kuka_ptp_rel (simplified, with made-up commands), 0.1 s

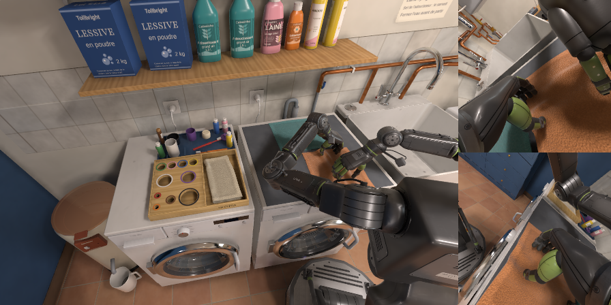R joints 80 8 -87 93 99 -59 -34, 347 137 43, 0 1 -100, -40 92 1, 54, tips 15 12 125, 21 81 126, 4 81 125, -13 82 122, -28 84 109. L joints 46 42 -36 96 80 -80 -33, 498 190 31, 0 0 -100, -38 92 0, 54, tips 15 -12 124, 21 -81 125, 4 -82 125, -13 -81 122, -28 -83 110. Torso joints 382. Base. Camera -304 457 788, 67 19 -72, 23 -97 -5

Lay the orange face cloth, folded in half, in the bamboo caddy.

R: GRIP(53.5)
L: PTP_REL {A1 -0.14, A2 -0.01, A3 -0.03, A4 -0.07, A5 -0.06, A6 0.14, A7 -0.12}
L: GRIP(54.6)
